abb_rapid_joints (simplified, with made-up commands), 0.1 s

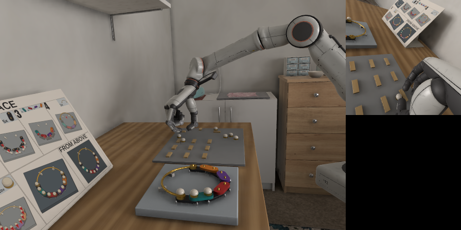R joints 45 32 78 19 79 -96, 605 -328 44, -6 19 -98, 96 30 0, 9, tips 24 45 155, 25 89 157, 9 62 105, -14 57 94, -30 55 85. Torso joints 343. Base. Camera 812 626 334, -17 -96 -22, -98 18 -6
MoveAbsJ [44.9,31.6,78.2,19.2,78.7,-96.5], v10, fine, tool0;
g_MoveTo 8.8;
Set_thumb [24.1,45.3,154.8];
Set_index [25.1,89.0,156.9];
Set_middle [8.6,61.8,105.3];
Set_ring [-13.9,57.3,93.9];
Set_little [-30.1,55.3,84.6];
Set_torso [342.7];
Set_base [0.0,0.0,0.0];

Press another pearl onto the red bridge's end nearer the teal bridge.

MoveAbsJ [44.7,31.7,78.8,19.6,77.6,-96.5], v50, fine, tool0;
g_MoveTo 8.9;
Set_thumb [24.1,45.4,154.8];
Set_index [25.1,88.6,156.7];
Set_middle [8.5,62.0,105.6];
Set_ring [-13.9,57.3,94.0];
Set_little [-29.9,55.3,84.2];
Set_base [0.0,-0.2,0.0];
